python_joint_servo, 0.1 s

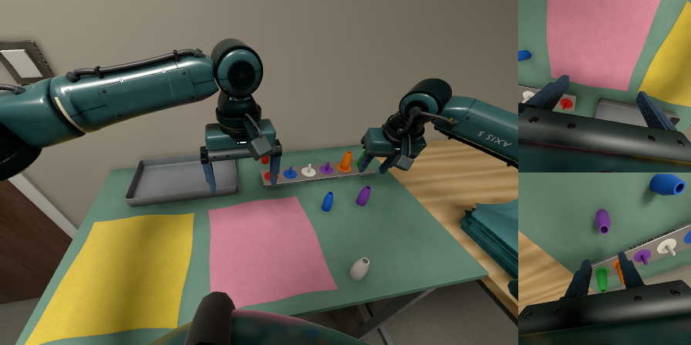R joints 71 72 -66 108 -105 87 -131, 471 -380 98, 26 -6 -96, 26 97 1, 44. L joints 97 8 -84 90 97 -97 83, 415 -38 160, 0 0 -100, 0 100 0, 110. Torso joints 333. Base. Head -10 41. Camera 112 -15 448, 74 -13 -66, -18 -98 0
right.servo_j([1.240, 1.258, -1.144, 1.881, -1.831, 1.522, -2.286])
right.gripper.move(0.044)
left.servo_j([1.691, 0.146, -1.458, 1.573, 1.692, -1.700, 1.442])
left.gripper.move(0.110)
torso.move(0.333)
base.move(0.000, 0.000, 0.000)
head.move(-0.178, 0.721)

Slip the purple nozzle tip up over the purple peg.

right.servo_j([1.217, 1.308, -1.140, 2.001, -1.816, 1.517, -2.218])
